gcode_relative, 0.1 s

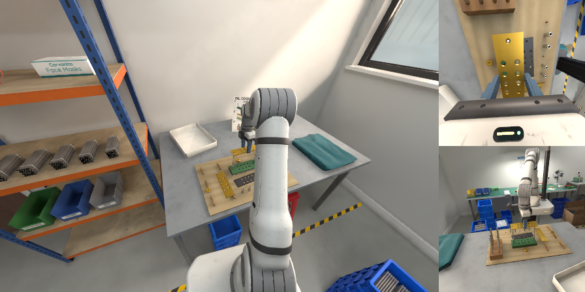R 601 -159 1005, -12 -1 -99, -98 -13 12, 54. Base. Camera 7 131 1559, 75 -17 -64, -22 -98 0

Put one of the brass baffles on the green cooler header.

G91 G1 X0.1 Y0.1 Z-2.7 A0.0 B0.0 C0.0 S42.9
